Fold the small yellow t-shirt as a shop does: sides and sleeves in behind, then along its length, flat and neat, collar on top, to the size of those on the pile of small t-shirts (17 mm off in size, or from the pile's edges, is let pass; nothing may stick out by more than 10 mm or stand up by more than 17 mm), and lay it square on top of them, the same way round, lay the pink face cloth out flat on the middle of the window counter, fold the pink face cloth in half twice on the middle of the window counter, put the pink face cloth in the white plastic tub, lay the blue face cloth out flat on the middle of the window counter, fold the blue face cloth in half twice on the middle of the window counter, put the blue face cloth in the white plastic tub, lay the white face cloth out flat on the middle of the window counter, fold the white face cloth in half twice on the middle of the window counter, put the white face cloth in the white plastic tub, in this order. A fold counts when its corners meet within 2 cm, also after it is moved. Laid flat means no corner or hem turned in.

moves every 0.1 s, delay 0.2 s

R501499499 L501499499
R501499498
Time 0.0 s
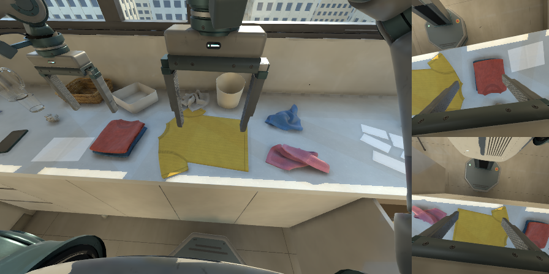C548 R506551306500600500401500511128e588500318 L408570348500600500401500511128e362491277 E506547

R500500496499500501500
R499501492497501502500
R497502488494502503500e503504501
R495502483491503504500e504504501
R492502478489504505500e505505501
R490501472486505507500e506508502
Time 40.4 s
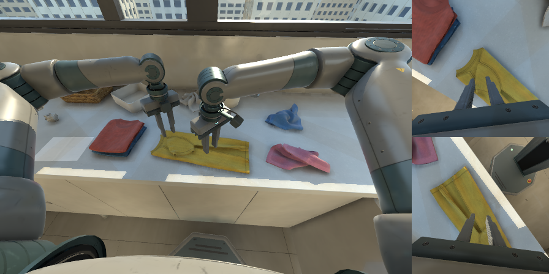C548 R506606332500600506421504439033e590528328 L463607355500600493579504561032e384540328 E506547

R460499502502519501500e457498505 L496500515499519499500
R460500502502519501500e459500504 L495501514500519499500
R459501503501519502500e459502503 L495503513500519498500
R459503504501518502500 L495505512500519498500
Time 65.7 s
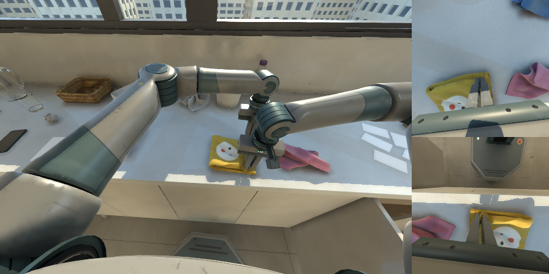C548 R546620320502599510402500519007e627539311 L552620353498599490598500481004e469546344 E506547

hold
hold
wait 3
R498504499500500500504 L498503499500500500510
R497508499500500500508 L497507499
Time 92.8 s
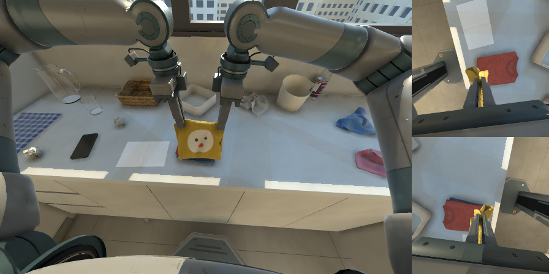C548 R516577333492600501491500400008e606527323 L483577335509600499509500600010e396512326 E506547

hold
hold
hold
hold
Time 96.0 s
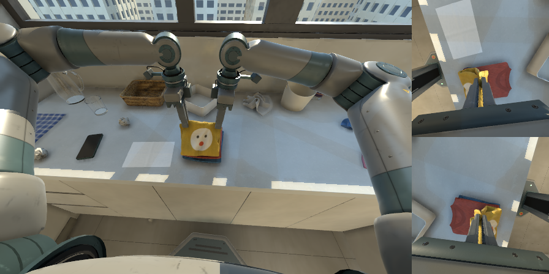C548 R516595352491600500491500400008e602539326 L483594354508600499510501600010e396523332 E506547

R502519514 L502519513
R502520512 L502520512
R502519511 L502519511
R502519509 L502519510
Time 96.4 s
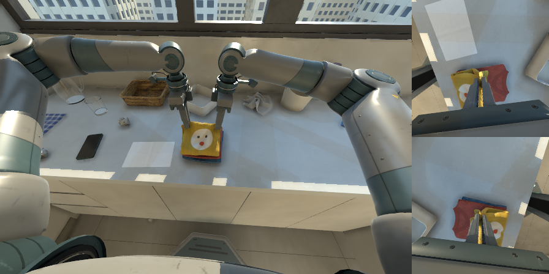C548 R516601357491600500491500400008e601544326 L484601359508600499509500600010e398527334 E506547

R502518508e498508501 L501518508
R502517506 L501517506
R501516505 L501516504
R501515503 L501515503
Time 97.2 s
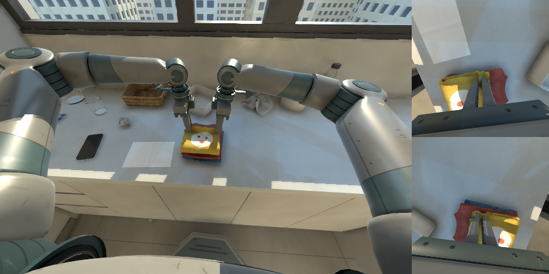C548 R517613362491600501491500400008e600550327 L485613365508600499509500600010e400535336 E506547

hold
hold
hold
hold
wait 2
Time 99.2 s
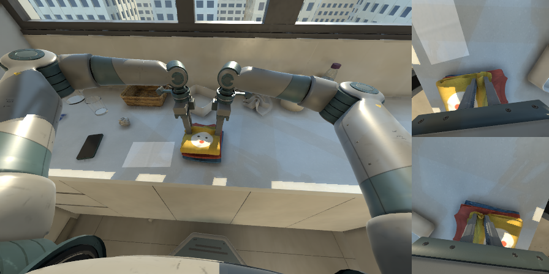C548 R517615363491600500491499400023e600552327 L485615366509600498509501600023e400535337 E506547

R500500503498500500507 L501500503498500500506
R501500504 L501500504
R500500504499500500506 L500500504499499500507
R500500504499500500500 L500500504499500501500
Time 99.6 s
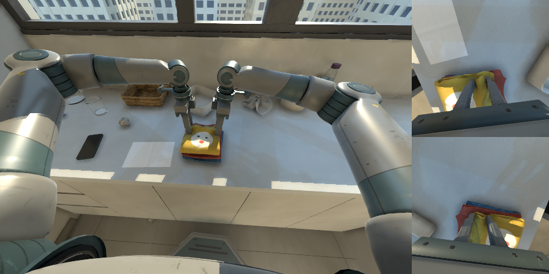C548 R517615365491600498491497400036e599552327 L485615367508600496509503599036e401536337 E506547

R501500503498500500507 L501500503498500501506
R501500503 L501500504
R501500504498500500506 L501500504498500500507
R501501504 L501501504
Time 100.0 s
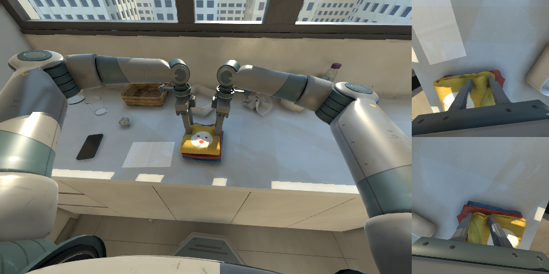C548 R517615366491599496491495401049e598552328 L485615369508600494509505599049e403536338 E506547

R501501504499500500500 L501501503499500500500
L501500502
hold
hold
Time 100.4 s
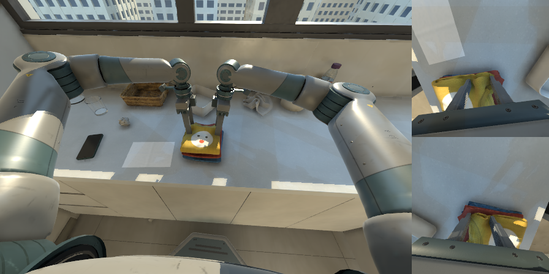C548 R518616368491599494491493401055e597553328 L485616370508599492509507599056e404537338 E506547

R500499499
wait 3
R500494498501500500497 L501495498501500500497
R500489496503500500505 L501489497503500500505
R499485494504500500500 L501485495504500499500
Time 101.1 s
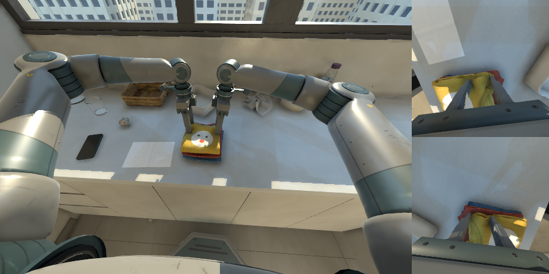C548 R518616368491599494491493401055e597553328 L485616370508599492509507599056e404537338 E506547

R499484492505500500494 L501484492505500499494
R499488489504500500500 L501488489504500499500
R499492487504500500494 L501493487503500500494
R498497484 L501497484502500500500
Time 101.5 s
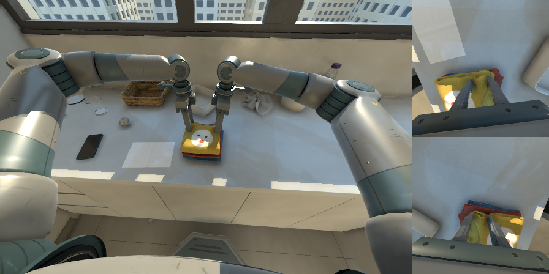C548 R517612367491600498491497400044e598550328 L485612369508600496509503600045e402535337 E506547

R497500483501500500494 L500500483501500500494
R497503486 L500503486e499498499
R498505491500500500494 L501505491500500500494e500500500
R499508496 L501508495
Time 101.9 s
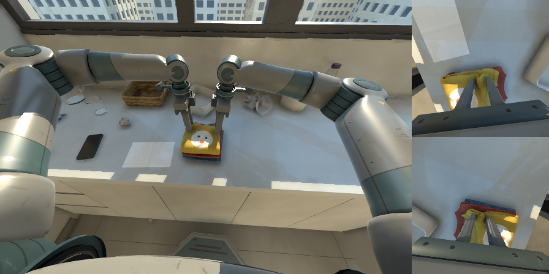C548 R516610362491600501491501400032e600549327 L485610365509600499509500600033e400533336 E506547

R500510498500500500494 L502510498500500500494
R500512499 L501511499
R500511498500500500495 L501510499500500500495
R500508499 L500507499
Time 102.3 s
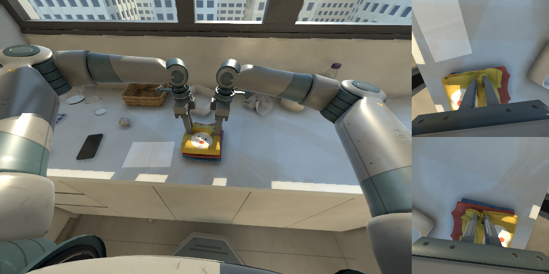C548 R516613360491600501491501400021e600551327 L486613363509600499509500600021e400533336 E506547

hold
hold
hold
R501502501499500500509 L500502501499500500509
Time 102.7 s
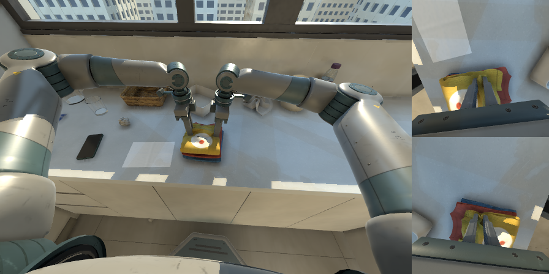C548 R516615361491600502491501400016e600553327 L486615363509600499509500600016e400535337 E506547

R501502503498500500519 L500502503499500500519
R501502505 L501502505498500501500
R501501507498500500510 L501502506498500501509
R501501507498500500500 L501501506
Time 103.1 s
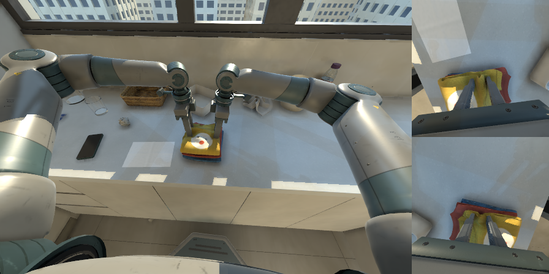C548 R516615361491600500491499400035e600553327 L486615364509600499509501600035e400535337 E506547

R501501507498500500509 L501501506498500500510
R501501506498500500500 L501501506
R501501506499500500510 L501502506498500500510
R501501507499500500500 L501501507
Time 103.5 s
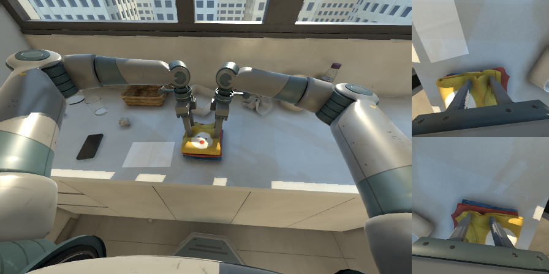C548 R516616364491600498491497400053e599553328 L486615366508600496509503600054e402536338 E506547

R501501507498500500510 L500501507499500500509
R501502507 L500501507499500500500
R501502507498500500510 L500502506499500500510
R501502507498500500500 L501502506498500501500
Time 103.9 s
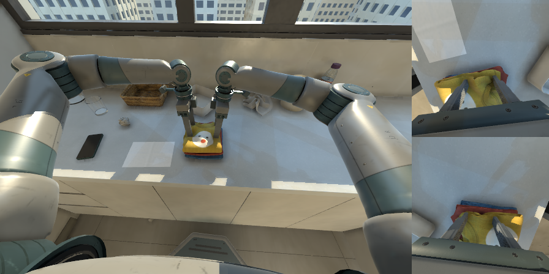C548 R516616366491599496491495401073e597553328 L486616369509599494509505599073e403537338 E506547

R501502506498500500510e494498502 L501502506498500501510
R501503506498500500500e494498502 L501502507
R501502507498500500510e493501502 L501502507499500500510
R501502507e493504502 L501502507499500500500
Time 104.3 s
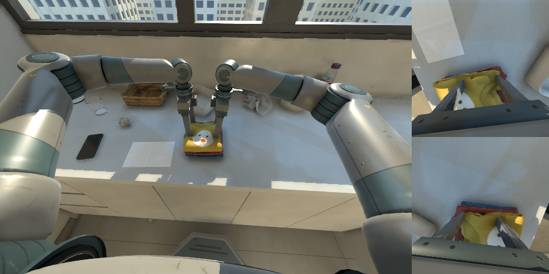C548 R516616368491599494491493401092e596553329 L486616371508599491509508599093e405537339 E506547

R501502506498500500510e493503502 L501502506498500500510
R501502506 L501503506
R501502506498500500500 L500503505
L500504504
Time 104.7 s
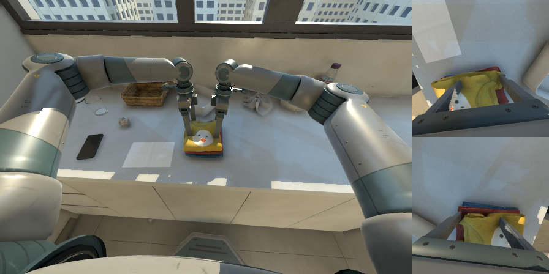C548 R517617371491599492491491401112e594554329 L487616373508599490509509599112e407538340 E506547

hold
hold
hold
R500491500 L500494499498500500500
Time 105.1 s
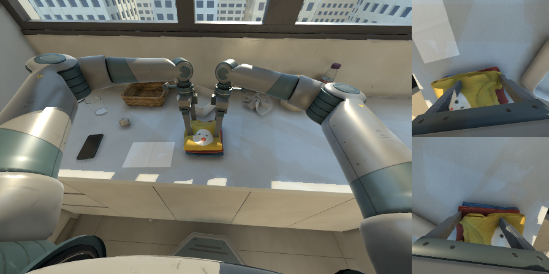C548 R517617372491599491491490401112e593554330 L487617375508599490509509599112e408539340 E506547

R500482500 L500485499
R500473499501500500500 L500476499500500500500
R501470496502500500500 L499470497e499483497
R504470489504500500500 L494469491504500500500
R508471483505500500500 L489470486505500500500
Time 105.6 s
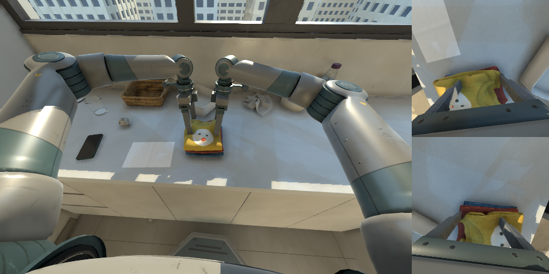C548 R517613372491599490491490401112e593551329 L487613374508599489509510599112e408537339 E506547

R512474475505500500500 L484474479506500500500
R514478470505500500500 L480478475505500500500
R515483468505500500500e528489489 L479483473504500500500
R514489470504500500500 L480488475503501500500
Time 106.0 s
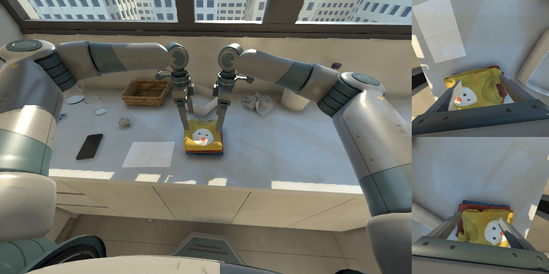C548 R519603368491599496491495401112e598546328 L484603371508599494509505599112e402530336 E506547

R510493479 L487493483502500500500
L493497491501500500500
hold
hold
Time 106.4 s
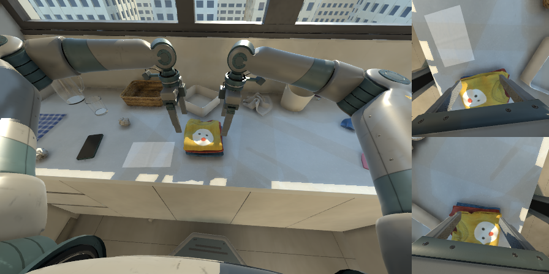C548 R523599358491600502491501400112e607543324 L477599363509600499509500600112e393528332 E506547

hold
hold
R502499497500500500494 L505500497500500500494
R505500495 L511501495
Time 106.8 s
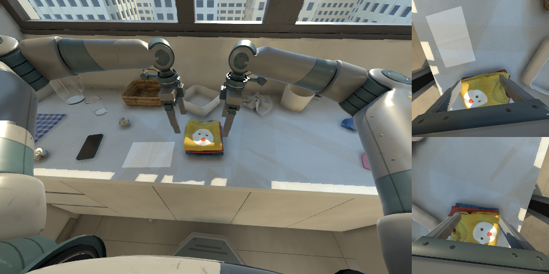C548 R523599358491600501491500400112e607543324 L476599363509600499509500600112e392528331 E506547

R508500493500500500494 L517502494500499501494
R510501491 L521503492
R510500490500500500494 L524503491500498501494e522497510
R511501489 L525504490500498501500
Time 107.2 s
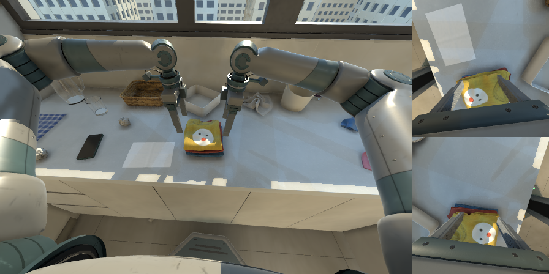C548 R525599357491600501491500400100e609543323 L479599362508600499509500600100e394528332 E506547

R511500489500500500494 L526503490500498501494
R511500488 L526503490500498501500
R511500489500500500494 L525503490500498501494
R510501489 L524503491
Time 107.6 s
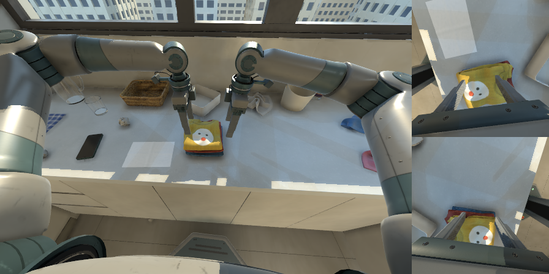C548 R528599353491600501491500400088e612543321 L487600359507600499506500600088e401526335 E506547

R509501491500500500494 L520503492500499501494
R507500492 L517502493
R505500495500500500494 L510501495500499501494
L505500497
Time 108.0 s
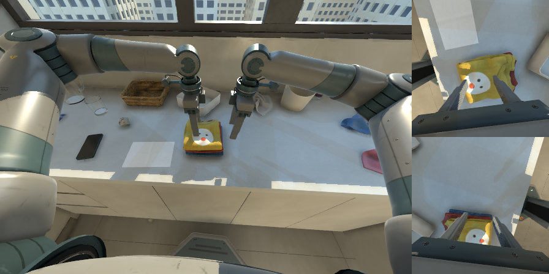C548 R531600350491600501491500400076e616544319 L495602356506600499504501600076e408526338 E506547

R500499498500500499494 L501500499500500500494
hold
R499499499500500500494 L500499499500500499494
hold
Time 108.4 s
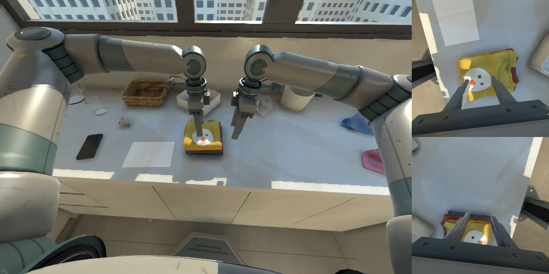C548 R533600349491600501491500400064e617544319 L498602355505600499504501600064e411526339 E506547

R500499499500500500494 L500499499501500500494
hold
R500499499500500500494 L500499499500500500494
L500499499500500500500
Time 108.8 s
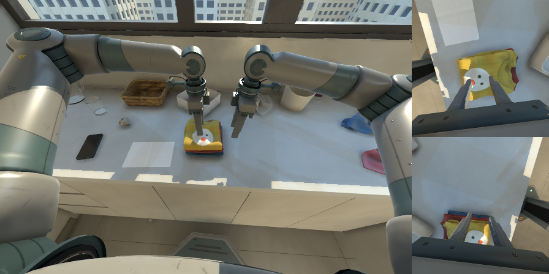C548 R533600349491600501491500400052e617544319 L498602355505600499504501600052e411526339 E506547

R500499499500500500494 L500499499500500500494
L500500498500500500470
R500499499500500500494 L500502496
L500506493500500500497
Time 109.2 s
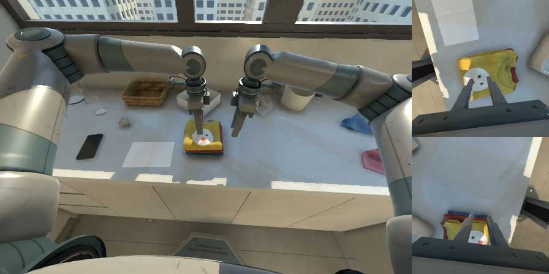C548 R533600349491600501491500400040e617544319 L498602355505600499504500600040e411526339 E506547

R500499499500500500494 L501510491e501502501
L501513491e502505502
R500499499500500500494 L501516493e502506502
L500518495e502511503
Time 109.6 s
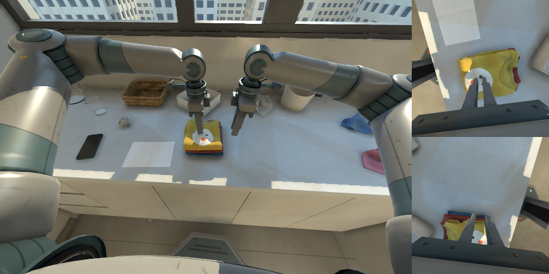C548 R533600349491600501491500400028e617544319 L498604354505600499504501600013e411527339 E506547

L500519497
L500518499
L500516499500500500497
L500513499500500500509
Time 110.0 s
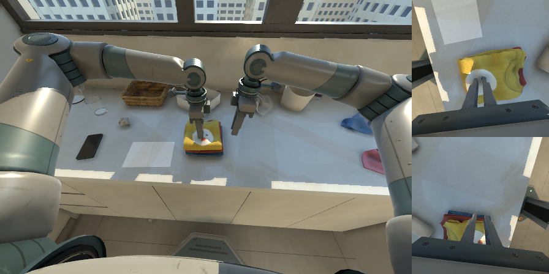C548 R533600349491600501491500400022e617544319 L498610352505600499504500600013e412529340 E506547

L500508499
hold
hold
hold
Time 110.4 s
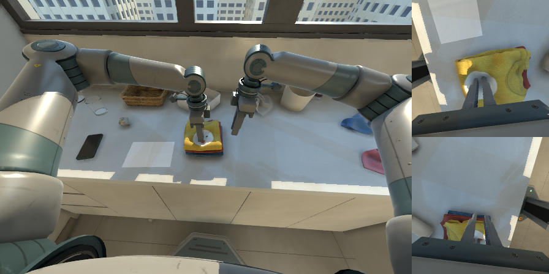C548 R533600349491600501491500400022e617544319 L498615352505600499504501600011e412532341 E506547

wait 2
L500495499
L500488499
L500482500
L500480501
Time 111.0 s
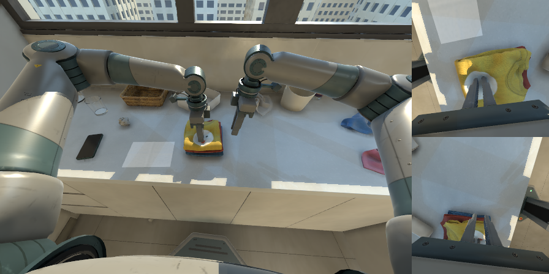C548 R533600349491600501491500400022e617544319 L498614352505600499504501600011e412532341 E506547

L500485505
L501491510
L501496519
L501498527
